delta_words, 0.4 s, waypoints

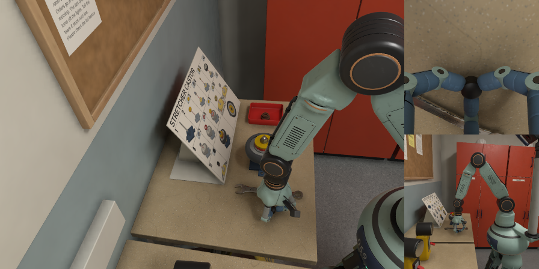R 119 878 515, -1 100 1, -100 -1 3, 16, tips 0 -17 131, 14 8 132, -14 8 132. Base. Camera 886, -8 71 70, 99 11 0

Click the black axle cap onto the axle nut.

R up 55 away 32 close 15t500508495i487493491m512493492 B500500500
